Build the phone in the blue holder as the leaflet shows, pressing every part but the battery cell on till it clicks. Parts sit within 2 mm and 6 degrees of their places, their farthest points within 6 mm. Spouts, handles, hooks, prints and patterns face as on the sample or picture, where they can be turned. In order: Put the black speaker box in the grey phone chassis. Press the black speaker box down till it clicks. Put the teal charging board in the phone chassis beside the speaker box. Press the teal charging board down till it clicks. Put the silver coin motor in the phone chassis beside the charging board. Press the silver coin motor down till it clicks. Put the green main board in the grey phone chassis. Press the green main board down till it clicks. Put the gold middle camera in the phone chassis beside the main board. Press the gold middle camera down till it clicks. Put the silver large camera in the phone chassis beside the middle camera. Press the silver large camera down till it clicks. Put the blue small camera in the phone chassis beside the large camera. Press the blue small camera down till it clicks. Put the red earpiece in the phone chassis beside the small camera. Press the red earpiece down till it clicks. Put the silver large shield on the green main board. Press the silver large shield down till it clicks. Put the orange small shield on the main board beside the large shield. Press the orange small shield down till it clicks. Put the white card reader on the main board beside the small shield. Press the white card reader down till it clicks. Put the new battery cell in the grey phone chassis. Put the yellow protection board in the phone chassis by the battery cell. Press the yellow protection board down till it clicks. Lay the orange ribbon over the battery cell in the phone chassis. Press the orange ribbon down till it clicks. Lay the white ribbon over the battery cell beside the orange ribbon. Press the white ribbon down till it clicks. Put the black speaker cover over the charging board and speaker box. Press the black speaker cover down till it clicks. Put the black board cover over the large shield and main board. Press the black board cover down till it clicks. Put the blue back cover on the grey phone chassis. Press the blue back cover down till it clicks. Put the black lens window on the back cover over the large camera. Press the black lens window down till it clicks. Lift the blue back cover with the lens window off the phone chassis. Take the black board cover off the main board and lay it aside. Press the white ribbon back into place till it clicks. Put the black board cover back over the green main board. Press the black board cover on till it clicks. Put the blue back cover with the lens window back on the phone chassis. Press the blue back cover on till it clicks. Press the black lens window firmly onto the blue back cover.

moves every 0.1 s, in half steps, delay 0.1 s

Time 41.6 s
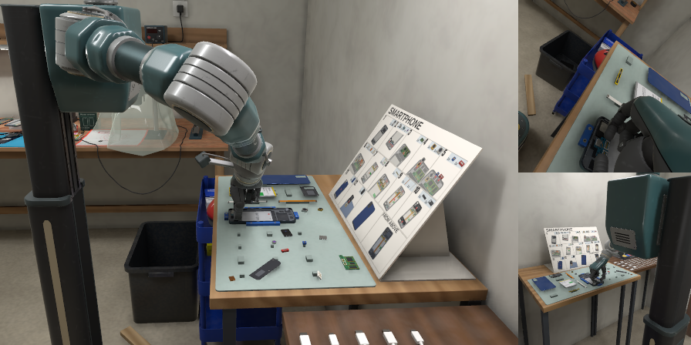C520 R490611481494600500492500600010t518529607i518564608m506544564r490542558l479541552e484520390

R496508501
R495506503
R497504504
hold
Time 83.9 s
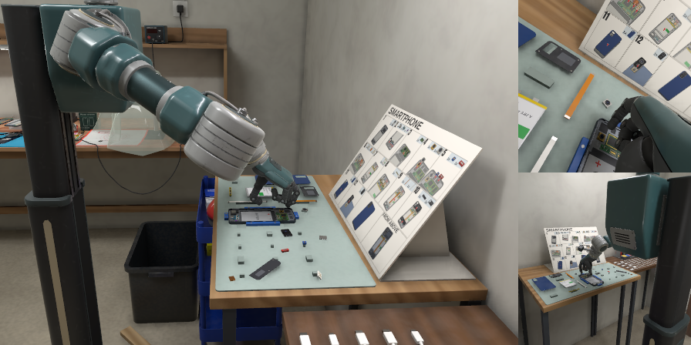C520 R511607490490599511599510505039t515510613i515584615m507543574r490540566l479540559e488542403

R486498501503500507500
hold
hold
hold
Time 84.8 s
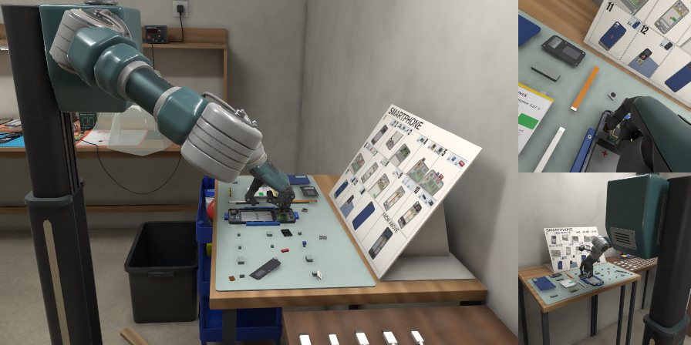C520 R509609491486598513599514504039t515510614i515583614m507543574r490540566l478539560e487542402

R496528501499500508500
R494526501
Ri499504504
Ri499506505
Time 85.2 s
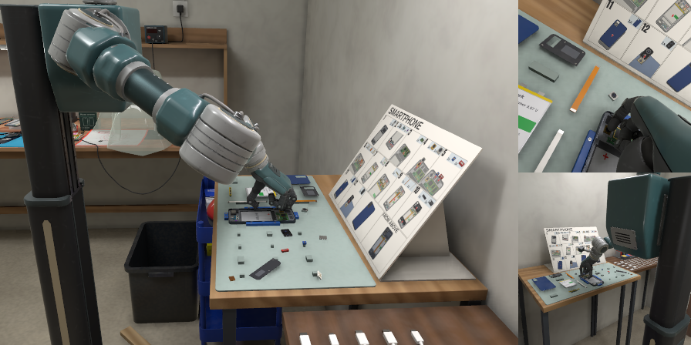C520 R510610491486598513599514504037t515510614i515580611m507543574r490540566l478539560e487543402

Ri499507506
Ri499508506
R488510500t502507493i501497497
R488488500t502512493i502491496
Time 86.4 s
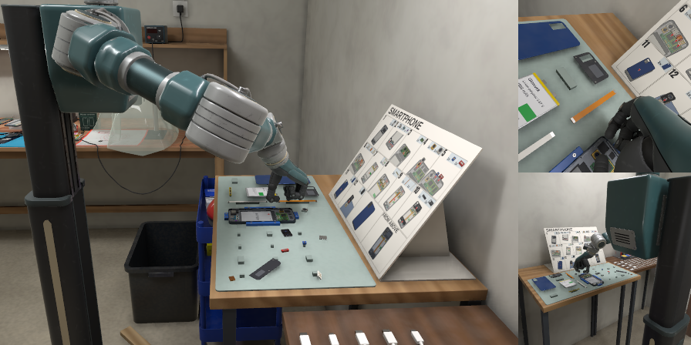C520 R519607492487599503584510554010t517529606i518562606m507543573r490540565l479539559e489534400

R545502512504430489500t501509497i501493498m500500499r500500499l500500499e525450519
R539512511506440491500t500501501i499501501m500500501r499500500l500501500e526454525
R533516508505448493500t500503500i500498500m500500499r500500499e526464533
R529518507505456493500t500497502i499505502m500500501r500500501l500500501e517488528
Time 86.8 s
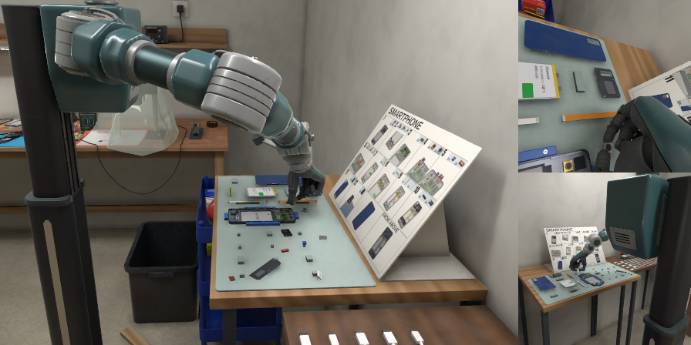C520 R529608494492600501551504586005t518532605i518560606m506543574r490540565l479539559e494524403

R521518506505466493500t500498501e507514518
R509514504503478496500e502522511
R502506502e501510504
hold
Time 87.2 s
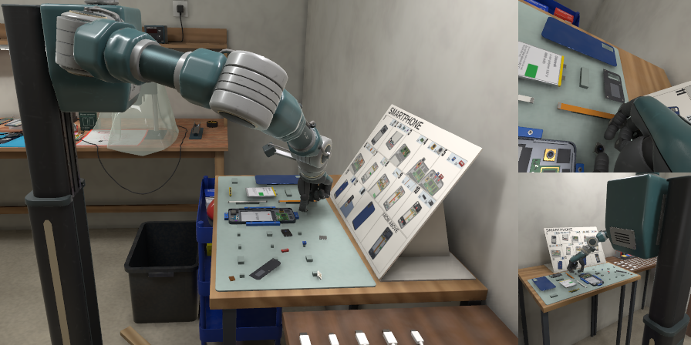C520 R533611495495600502532500595009t518530606i518563608m506543574r490540566l479539560e496523408

hold
hold
R496506501500502500500
R496510501500504500500
R496512501500504500500
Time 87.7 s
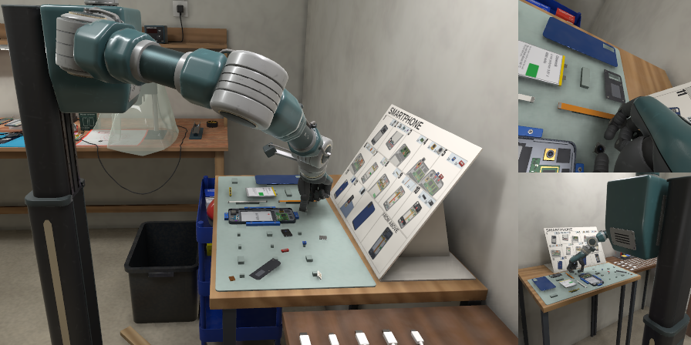C520 R533612495495600502532500595009t517530606i518564608m506543574r490540566l479539560e496523408

R498508502
R498506502
hold
hold
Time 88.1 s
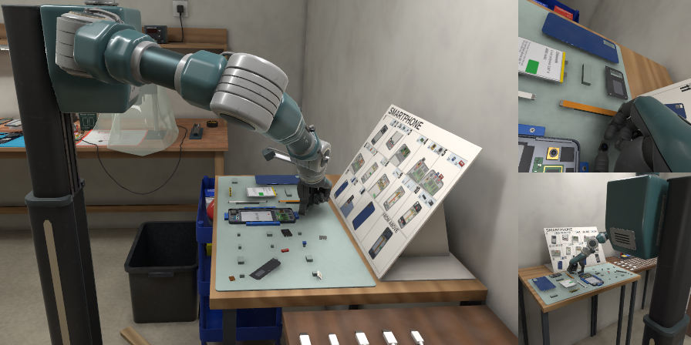C520 R533614495495600502534500594009t517530606i518564608m506543574r490540566l479539560e496524408

hold
Rt500505500i500495500
hold
hold
Rt500502500i500498500
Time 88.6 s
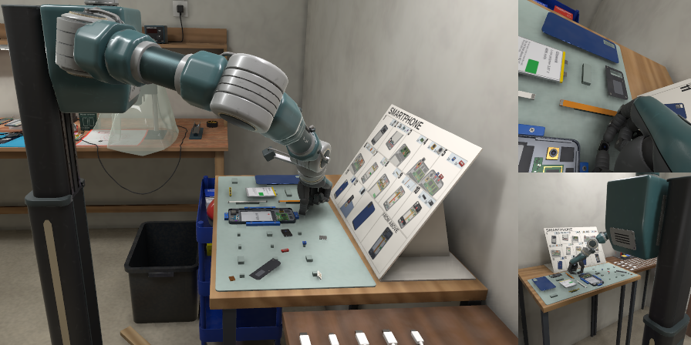C520 R533614495495600502534500594003t518534607i518560608m506543574r490540566l479539560e496525408

Rt500498500
Rt500499499i500497499m500500499r500500499l500500499
Rt500502498i501495498m500500497r500500497l501500497
Rm500500497
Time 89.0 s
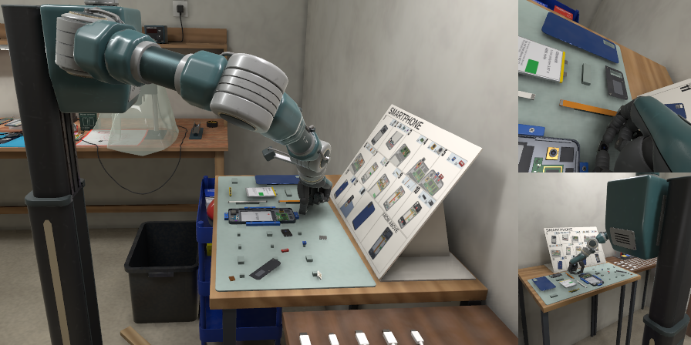C520 R533614495495600502534500594003t517533606i518558608m506543574r490540565l478539559e496524408

R498496502t501504498m500500497r500500497
R498488502m500500497r500500497l500500498
R486480499500488498500m500500497l500500498
R465474493500464498500i501496498m500500497r500500497l500500498
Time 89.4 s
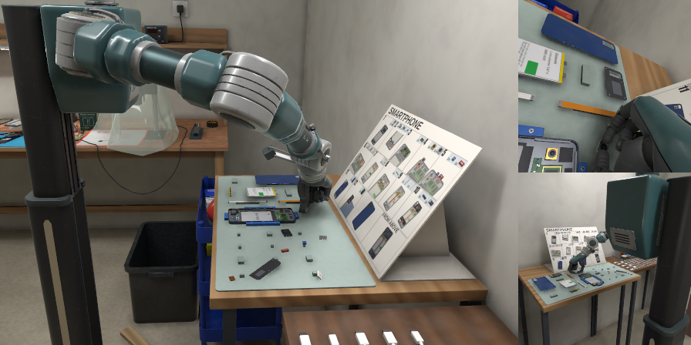C520 R533613495495600502534500594003t518533606i518558608m506543569r490540562l479539556e496524408

R445482488500444500500m500500497l500501498
R440498485500436500500
R451510489500450500500m500501498r500501498l500501498
R474508497500474500500
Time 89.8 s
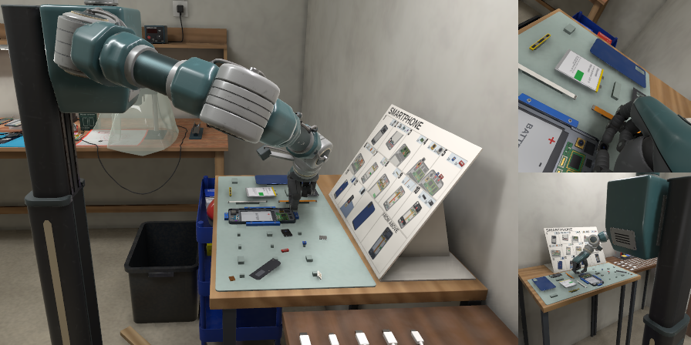C520 R523610492495600500497500600003t518533606i519558608m506543566r490540559l478540554e493528404

R494502501
Rm500500499r500502499l500501499e503496505
hold
hold
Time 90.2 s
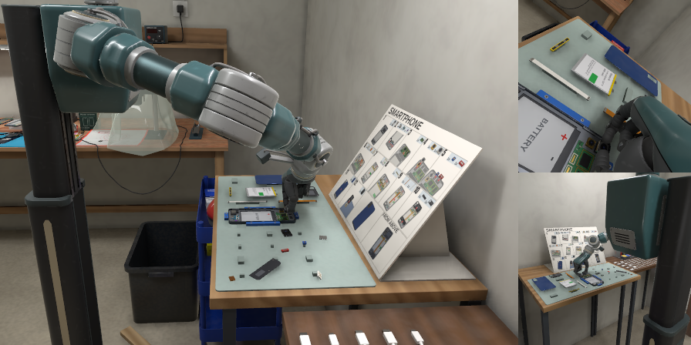C520 R522611492495600500491500600003t518533606i519558608m506544565r490542557l478541552e493529404

R497504504498500502500
R499506504498502502500
R499508504
hold
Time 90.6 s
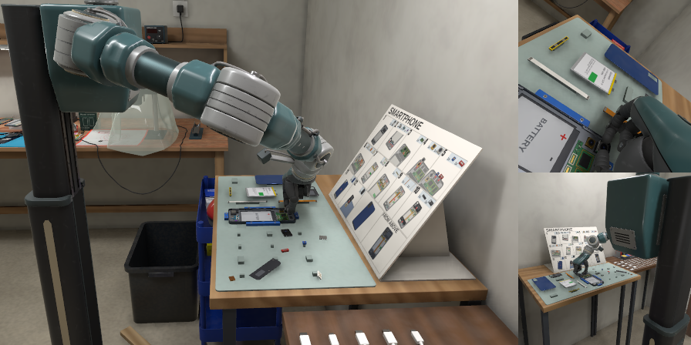C520 R522612492494600499492500600003t518533606i519558608m506544564r490542557l478542552e493529405

R498502502
R498500502
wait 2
Rt500502499i500498499
Rt500500499i500499500
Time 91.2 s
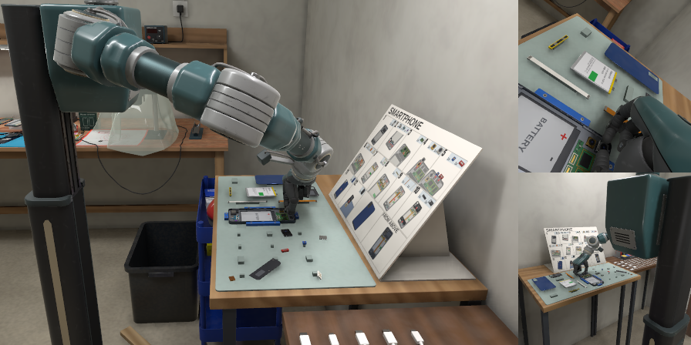C520 R522612492494600499492500600003t518533606i519558608m506544564r490542557l478542552e493529405

Rt500499500i500501500
Rt500498500i500502500
Rt500497500i500503500
Rt500499500i500503500
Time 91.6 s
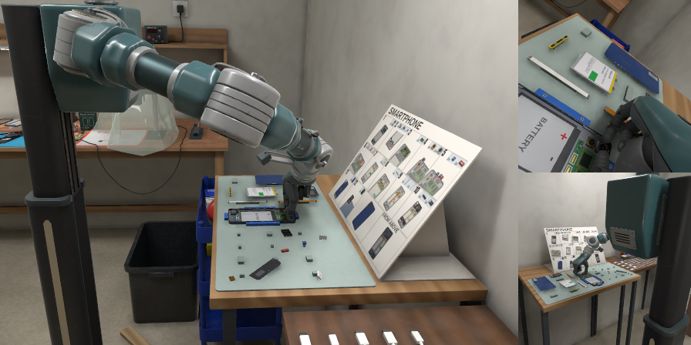C520 R522613492494600499492500600005t518532606i519559608m506544564r490542557l478542552e493529405

hold
Ri500502500
hold
Ri499501501
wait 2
R498484502t499494500i499508500m500500503r500500502l500499501
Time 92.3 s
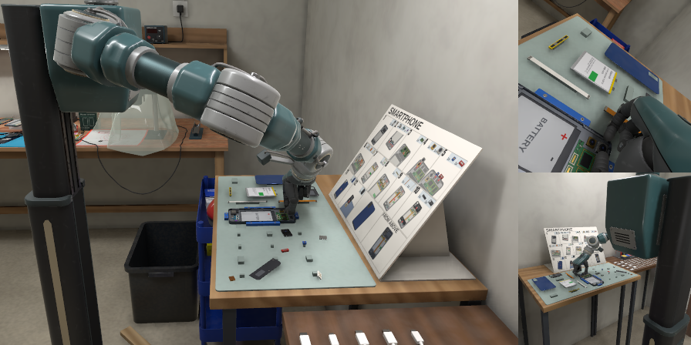C520 R522612492494600499492500600007t518531606i518562608m506544564r490542557l478542552e493529405

R498470500t498489500i498515500m500500506r500499504l500500503
R499470494496500501500t498485502i498517500m500499507l501498505
R497482483489500504500t497484508i498515507m500500506l500499503
R499492473484500507500t498490507i499508507m500500504r499500502
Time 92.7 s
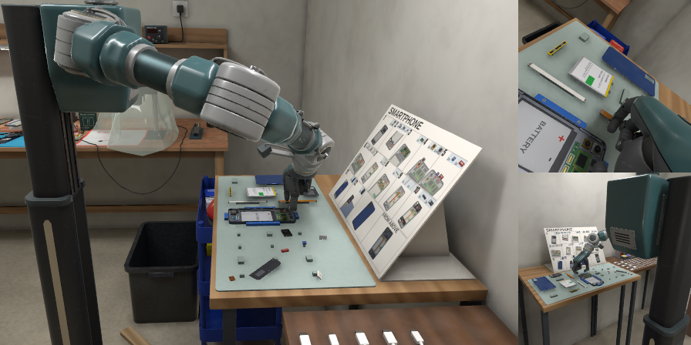C520 R522608491494600497492502600028t516519607i516578608m506543571r490541561l478540556e493527404

R500498467482500509500l500500502
R501500470484500509500t499498501r500500502
R500498478487500506500t501499500r500500502
R498498489r500500502l501500501
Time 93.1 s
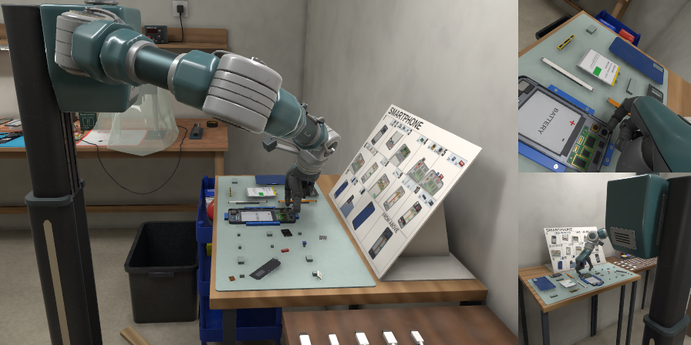C520 R522608484488598487491512599038t514511614i515583615m506544574r490541563l478540558e494524404

Rr500500502
Rl500500501
Rr500499501l500499501
Rr500499501
R498502502500502500500
R498506502e503498505
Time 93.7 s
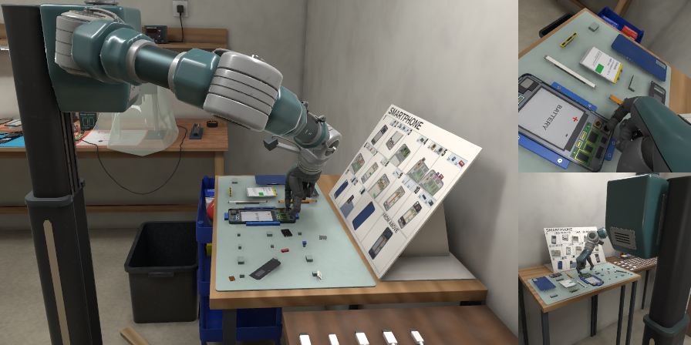C520 R522607483488598485491514599039t516510613i515583615m506544574r490540566l478539559e494523404

R498514502498502500500
R497518504
R497522504496500501500
R498526500494500501500i499502501
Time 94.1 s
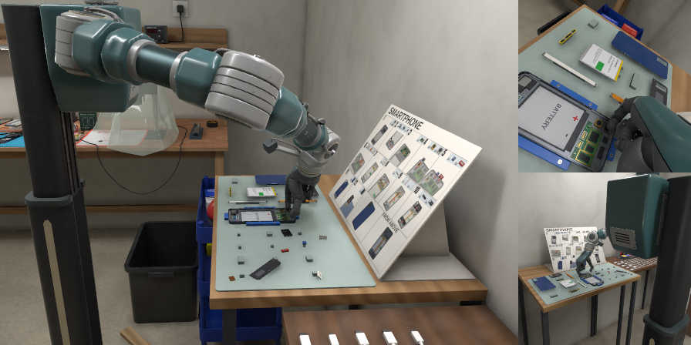C520 R522610484488598484493515599038t516510613i516581614m506544574r490540566l478539559e495523405

R496526497
R497524495i498505503
Ri498507504
R498522491i498508505
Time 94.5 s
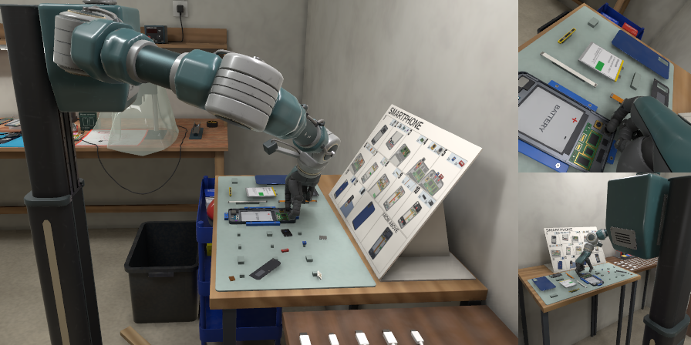C520 R522610484487598484492515599036t515510613i516578612m506544574r490540566l478539559e495524406

Ri497510505
R498518491t500503497i499502498
R497498493t501509493i500495496
R498476491t501513493i501490496
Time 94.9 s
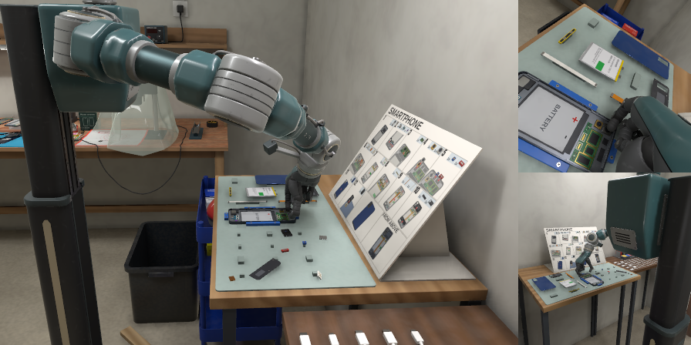C520 R522611484487598484492515599035t516512612i516580611m506544574r490540566l478539559e495525406

R500468480498502498500i501489498
R501478462503502496500t501509499i501491499
R507494426511502494500t501508500e460500440
R515498395516502493500i501495500e441508422
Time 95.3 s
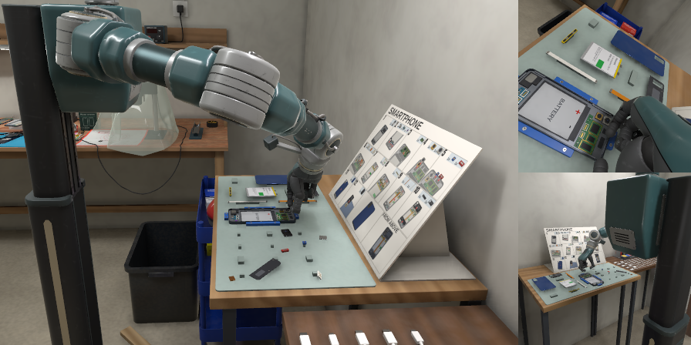C520 R523606478488598484493515599016t517525606i517567608m506544574r490540566l478539559e493522402

R519500375520504493500t501505500i501495500e428510416
R518504379520504493500t500498499i501497499
R515512409515504495500t500504497i501490496m500500498r500500498l501501498
R509520441509502496500t500501500i500499500m500500501r500500501l501500500
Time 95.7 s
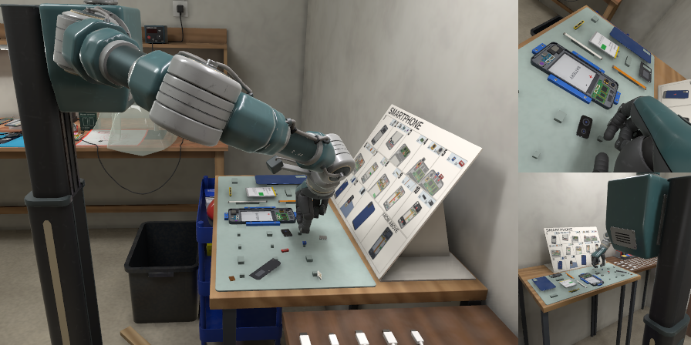C520 R527607454493600498496502600009t518529606i518562607m506544574r490540566l478539559e480524386

R503516474t500502501m500500501r500500501l500500501
Rt500502500i500499500m500500501r500500501l500500501
Rt501510495i502490495m500500497r500500497l500500498
Rt500501500i500501501m499500500r500500499l501500500
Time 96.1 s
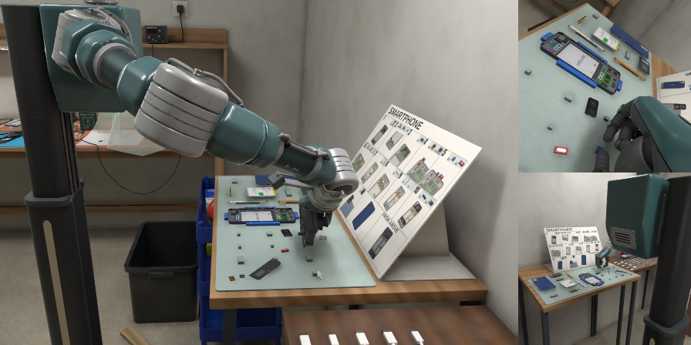C520 R528610449494600501497499600004t518533606i519559607m506544574r490540566l479539560e476526383

Rt500498502m500500501r500500501l500500501
R498500502t499494503i498508503
R498504502t500496501r500500501
R498506502500500498500
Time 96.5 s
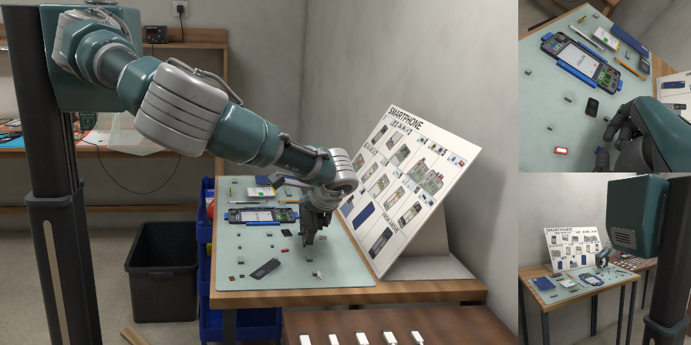C520 R528610449494600501497499600005t517533606i518561608m506544574r490540566l479539560e476526383

R498506502i500501500
R498506502
R498508502
R498508502
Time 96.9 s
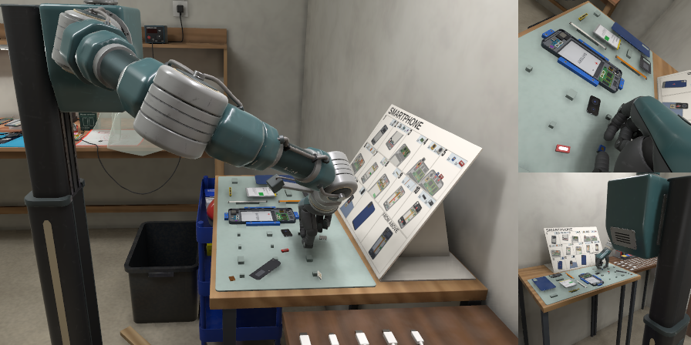C520 R528611449495600501497499600007t518531606i518563608m506544574r490540566l478539560e476527383

hold
hold
hold
Rt500505500i501495500
hold
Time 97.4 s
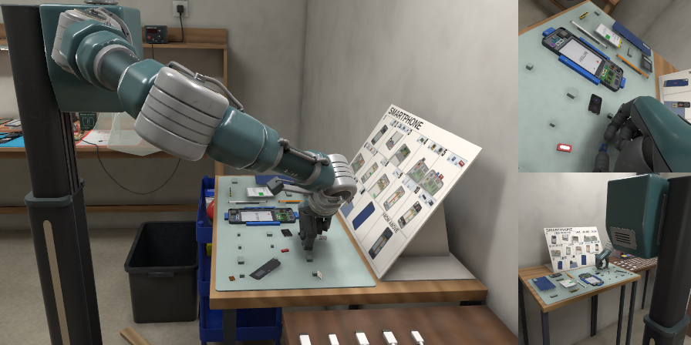C520 R528612449495600501497499600007t518532606i518563608m506544574r490540566l478539560e476527383

hold
Ri500495500
Ri500495500
Rt500501500i500495500
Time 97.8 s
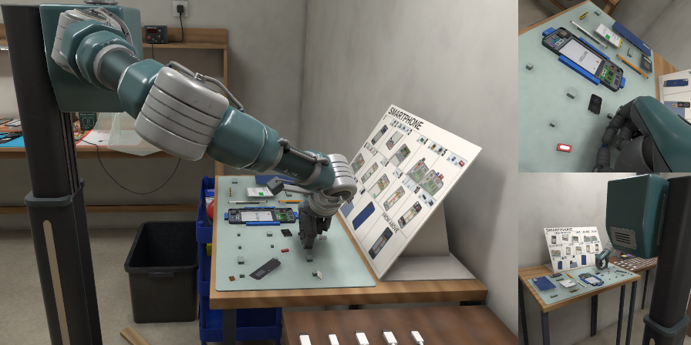C520 R528612449495600501497499600000t518536606i519556608m506544574r490540566l478539560e476527383

Rt500498500i500499500
Rt500501498i500498498m500500498r500500498l500500498
Rt501503498i501497498m500500497r500500497l501500497
Rt500504498i501496498m500500497r500500497
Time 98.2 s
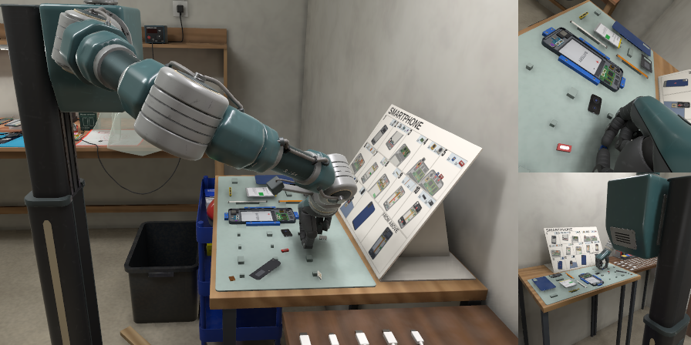C520 R528612449495600501497499600000t518535606i519554608m507544573r490540565l478539559e476527383

R498494502m500500497r500500497l501501497
R498488502m500500497r500500497
R498484510m500500497r500500497l500500498
R496484524m500500497r500500497l500500498
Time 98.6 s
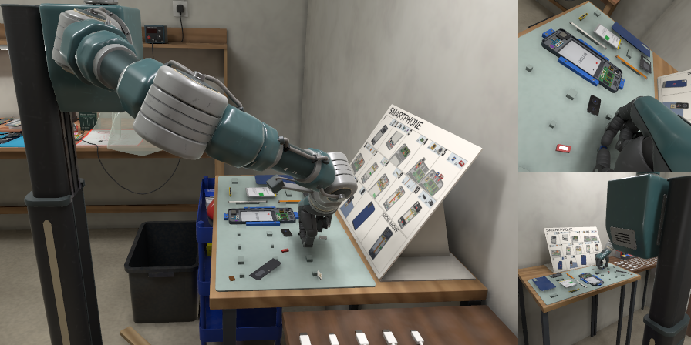C520 R528611449495600501497499600000t518535606i519554608m507544569r490540561l479540555e475527383

R491488549e518494513
R488494577m500500497r500501498l500501498e530496526
R486498597e540500538
R482500607e543504544
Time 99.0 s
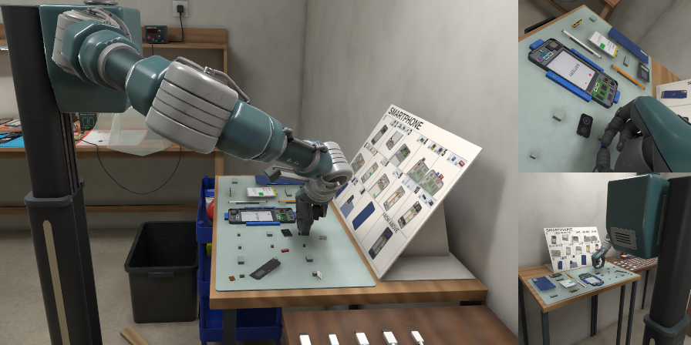C520 R527609460495600501497499600000t518535606i519554608m507544566r490541559l479540553e479526385

R482500607m500501499r499501499l500501499e542508548
R483502603e543504553
R486506587
R488510565
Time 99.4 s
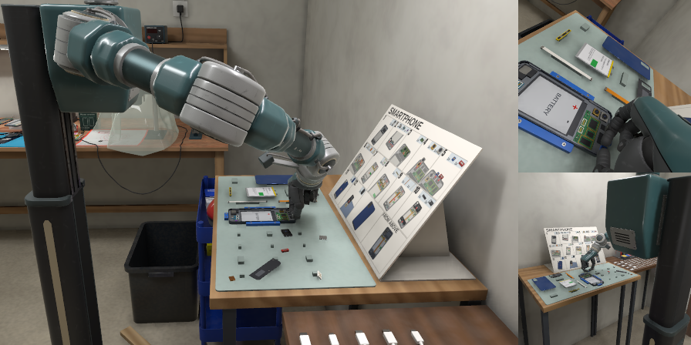C520 R524610481495600501497499600000t518535606i519554608m507545564r490542558l478542552e488526395

R491510537
R495506515
hold
hold
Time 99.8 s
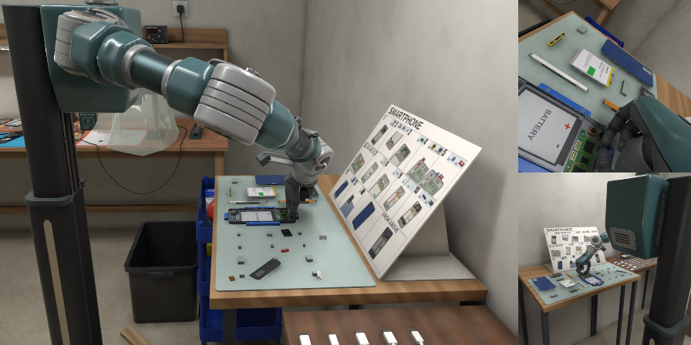C520 R523611488495600501497499600000t518535606i519554608m507545564r490542558l478542552e491527401

R499502504
R499504504
R499506504
R498504502
hold
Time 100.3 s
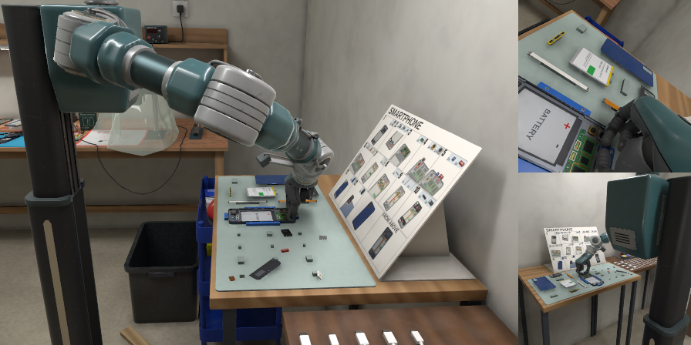C520 R523612488495600501497499600000t518535606i519554608m507545564r490542558l478542552e492528401

hold
Rt500502499i500498499
Rt500499500i500499500
Ri500501500
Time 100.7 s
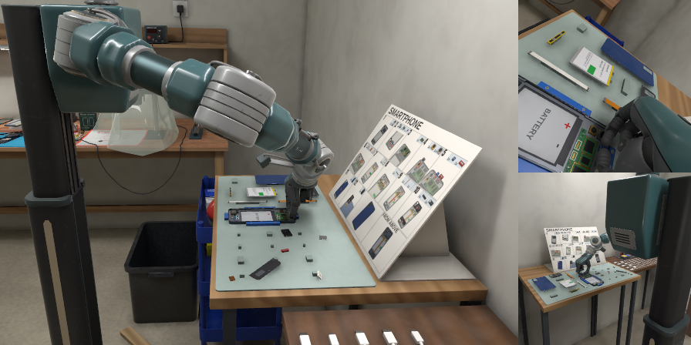C520 R523613488495600501497499600000t517535606i519554608m507545564r490542558l478542552e492528401

Rt500498500i500502500
Rt500497500i500504500
Rt500499500
Rt500501500i500503500
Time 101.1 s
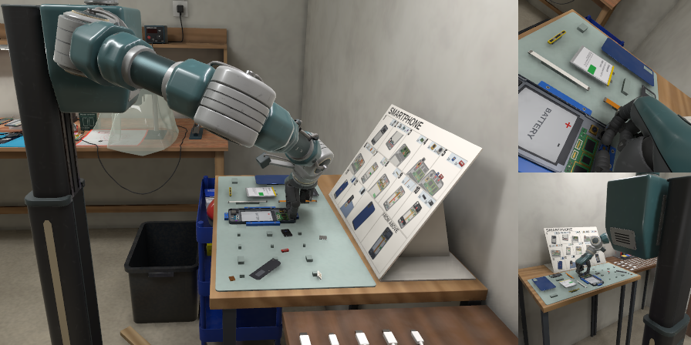C520 R523613488495600501497499600003t517533606i519556608m507545564r490542558l478542552e491528401

Ri499503500
Ri499503501
Ri499503501
Ri499504502
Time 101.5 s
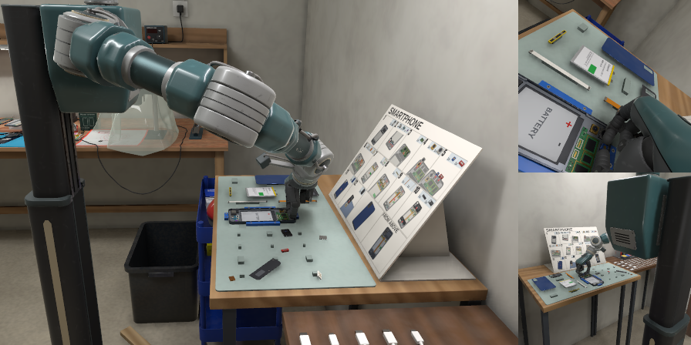C520 R523613488495600501497499600002t517534606i519556607m507545564r490542558l478542552e491528401

hold
hold
R499482506t500495500i499511501m500499502r500500502l500500502
R499468504t500490501i498519501m500499505r501498503l500498504
R499470494495500503500t499485502i498519500m500499507r500499506l500499503
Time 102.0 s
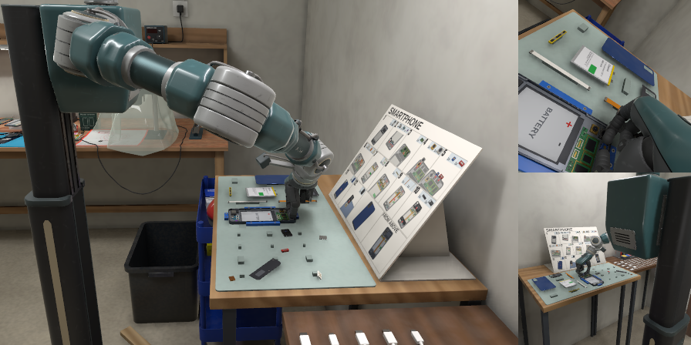C520 R523612488495600501497499600004t517533606i518560608m507544565r490541558l478542552e491528401

R497482481489500506500t498483504i498515503m500500506l501498504
R499492471482500509500t497486507i498510507m500500505r500500504
R500496465480500509500t498492505l501499503e509480508
R500500469482500509500t499496503r500500502e509480508
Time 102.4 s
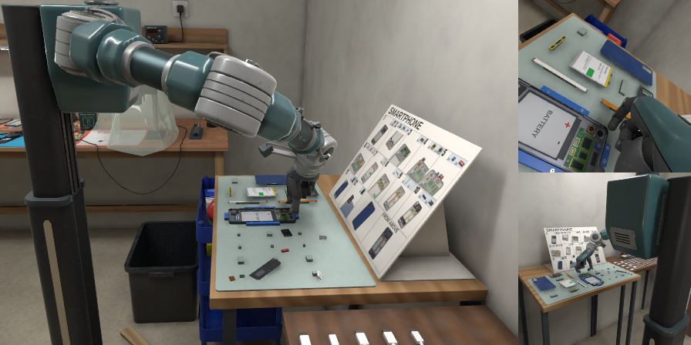C520 R523607484492600495497505600033t516515610i516582612m507543572r490540564l478539557e492524401

R500500478487500506500t500498501
Rl500500501
R498498498498500502500
hold
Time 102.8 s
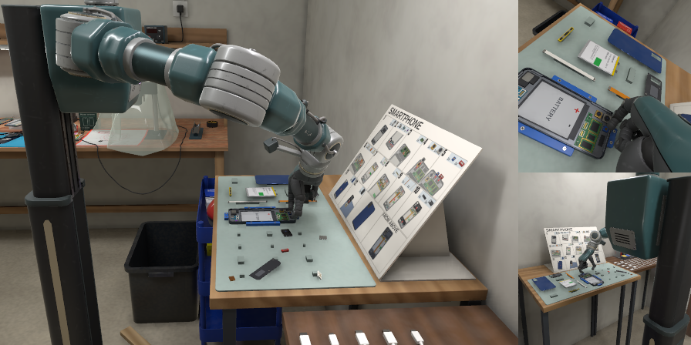C520 R523608479487598485496514599039t515510614i515584615m507543574r490540566l479539559e493521401

hold
hold
R498504502
R498510502
R498516502498500500500
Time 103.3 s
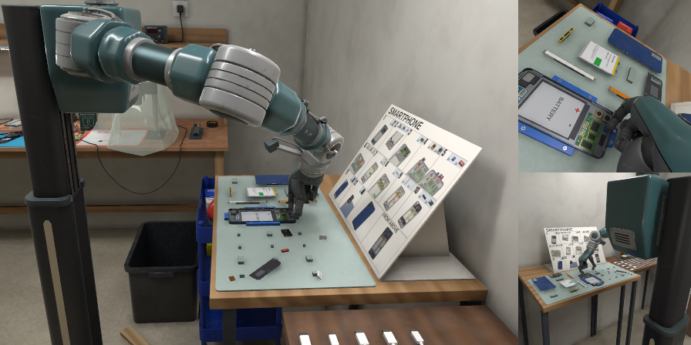C520 R523608479487598485496514599039t515510614i515584615m507543574r490540566l478539560e493521402

R497520504
R498524502496500499500
R498528500494500499500
R497526495492500501500
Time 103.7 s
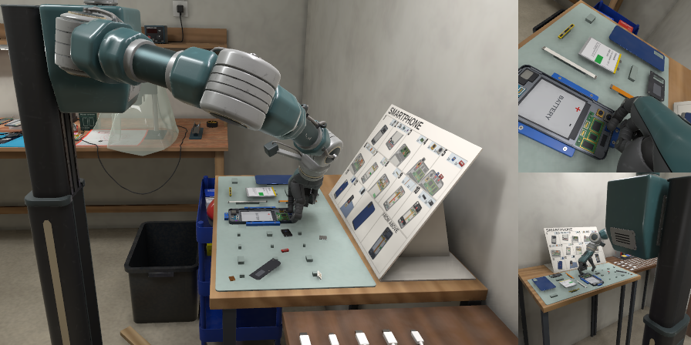C520 R523610480487598485496514599038t515510614i516581613m507543574r490540566l478539560e494523403

Ri499505503
Ri498506504
Ri498507505
Ri497508505
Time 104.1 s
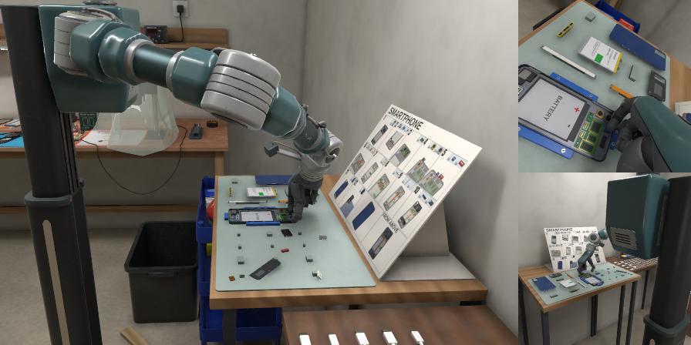C520 R523611480487598484496515599037t515510614i516579612m507543574r490540566l478539560e494523404

R495508493t501506493i499497497
R495486493t502512493i501491496
R496474489496506499500t502512494
R495470483500516498500t501510498i501492498
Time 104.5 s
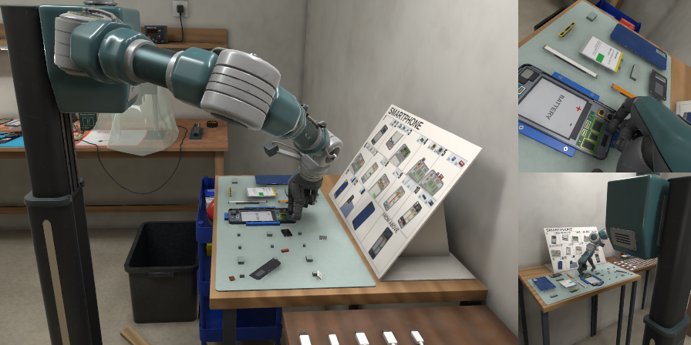C520 R523610479486598483496517599030t516516609i516576610m507543574r490540566l478539560e494523403

R490484466503534496500t501509499i501494499e472476454
R488494443505554495500t500502500i500497499e455470435
R487498428507568493500t500503498i501491496m500500498r500500498l501500498e439468422
R486500422508574491500t500496500i500498500m499500500r501500500l501500500e427478420
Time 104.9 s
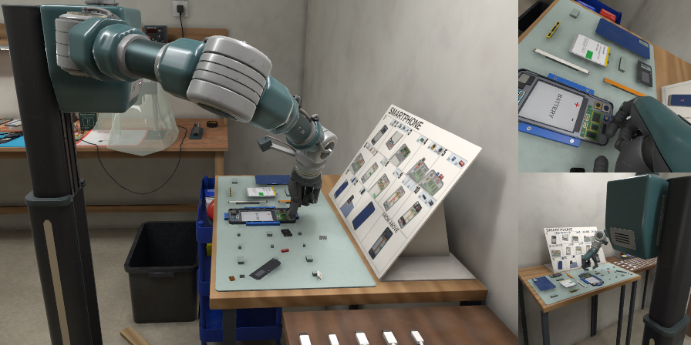C520 R522606472486598488518515597014t517527607i517567608m507543574r490540566l478539560e488517394

R483498426508576491500t501502500r500500501e411508419
R483498428506576491500t500504499i500497500m500500501r500500501e398536422
R483506426504574489500t500501500i500501500m500500501
R487514426500574488500t500501500
